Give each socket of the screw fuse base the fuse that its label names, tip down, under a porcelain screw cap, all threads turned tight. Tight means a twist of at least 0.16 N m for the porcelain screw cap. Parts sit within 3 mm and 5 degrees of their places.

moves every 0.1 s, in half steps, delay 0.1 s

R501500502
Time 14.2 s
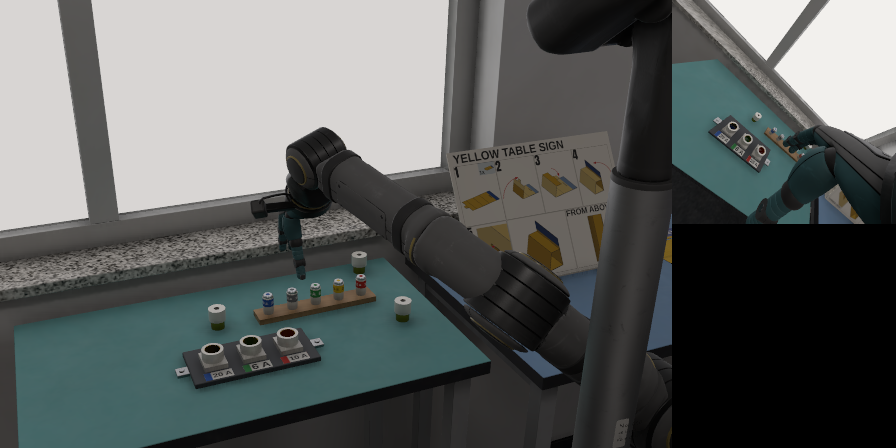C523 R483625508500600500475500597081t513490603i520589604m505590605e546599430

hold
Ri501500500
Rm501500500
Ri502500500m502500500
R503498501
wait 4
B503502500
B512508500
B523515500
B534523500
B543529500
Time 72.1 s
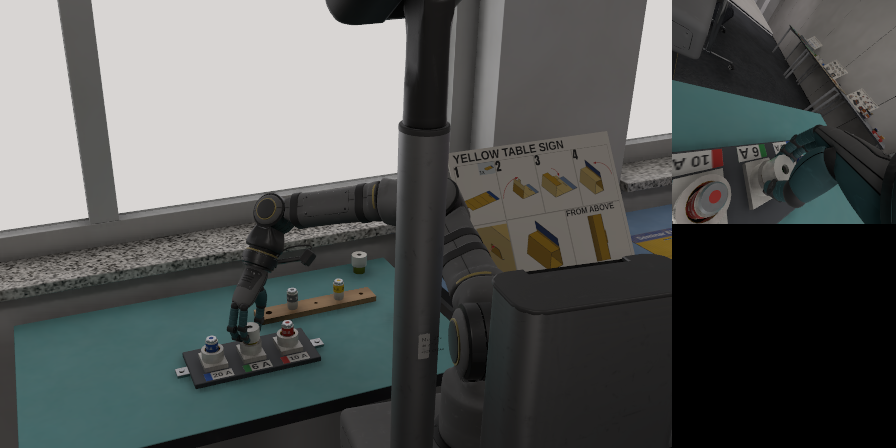C523 R461682551501600500438501421025t514521604i519558605m505559605e540620540

R503500501499654503500
R503502501499654503500
R503502501499650503500
R504500503501628502500
R504500503501604502500
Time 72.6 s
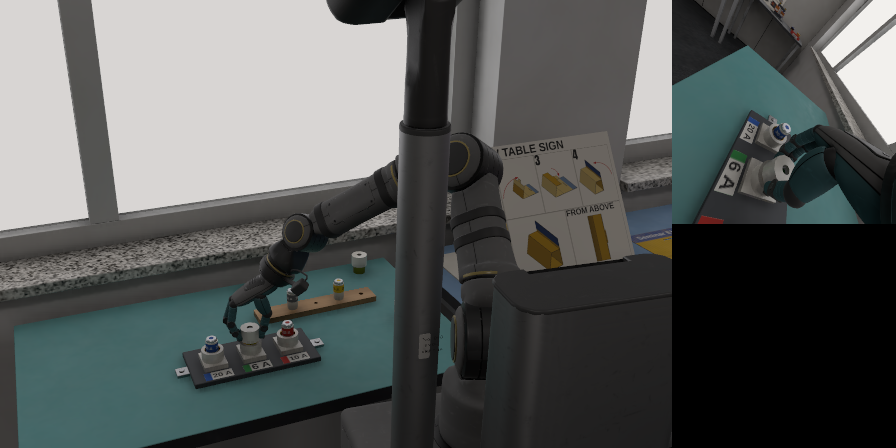C523 R460683550502600500400502509025t512521604i520557605m505559605e548597526

R504500504501582502500
R504500504501572502500e426466403
R504500503501568502500
R504500503501566502500
R504498503500566500500e429496408
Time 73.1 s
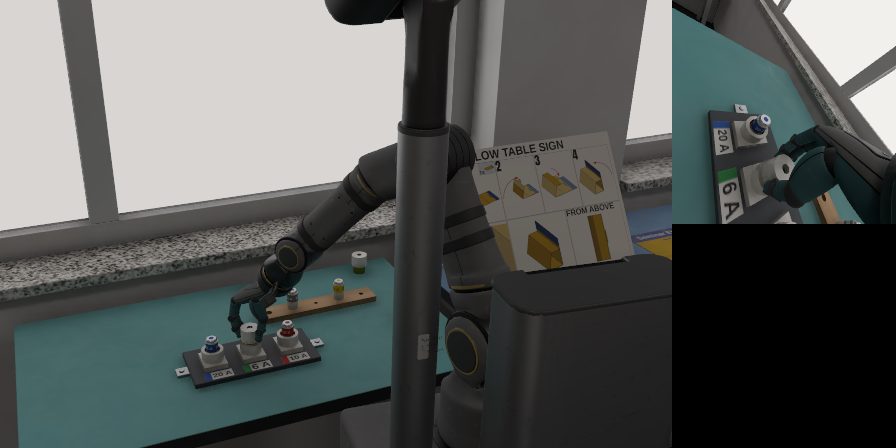C523 R461683550500600499420500560025t513521604i520558605m505559605e533585505

R504498503502564499500
R502498504502566499500e443510428
R504500503503582496500
R503500505503608496500
R502498504503630496500
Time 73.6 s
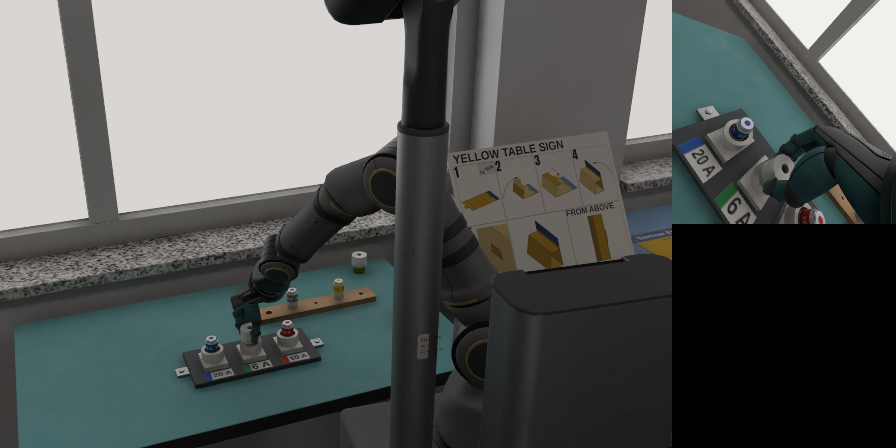C523 R460683551499600498463502593025t514521604i520558605m506559605e519587487

R502498504503644496500
R504498503504652498500
R504498503503654496500
R503500501503646496500
R503500501500634496500
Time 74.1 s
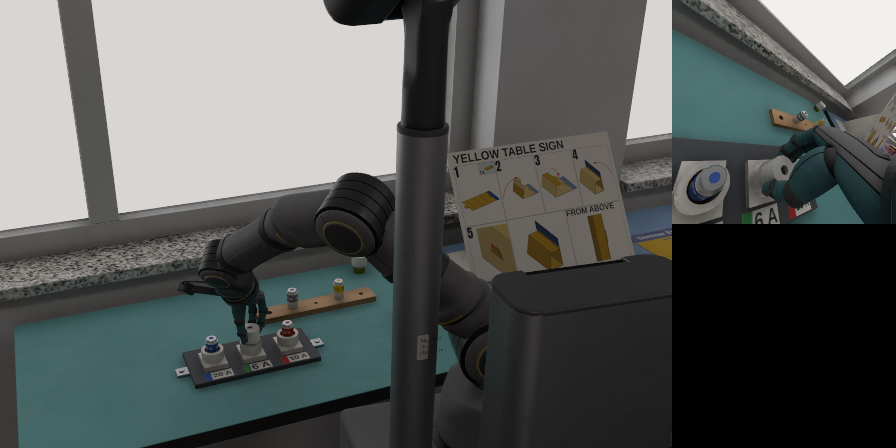C523 R460683551498600500548501588025t514519604i520557605m505557605e506596482

R504500498498614496500
R504500498499594498500
R504498498499578498500
R504498498499570498500
R502498499498566496500
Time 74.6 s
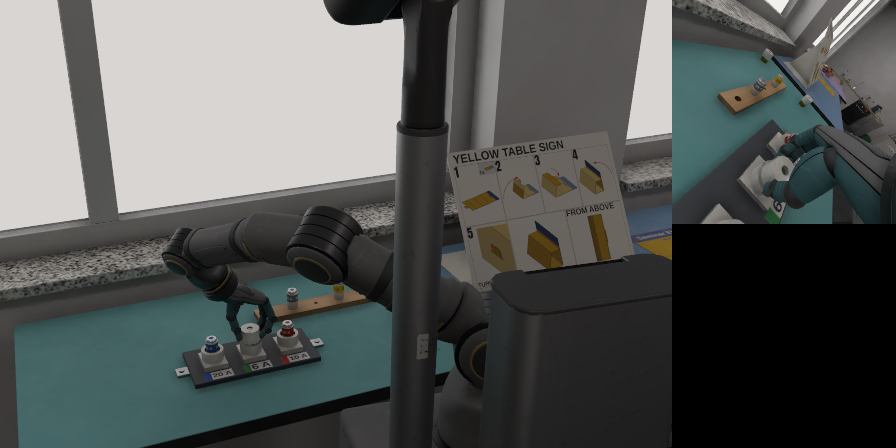C523 R460683551499600501595501532025t512520604i520556605m506558605e495613491

R504500498498566496500t505541479i497481493
R504500498497566499500
R504500498497566499500
R504498496497566499500t511541479
R504498496497564499500
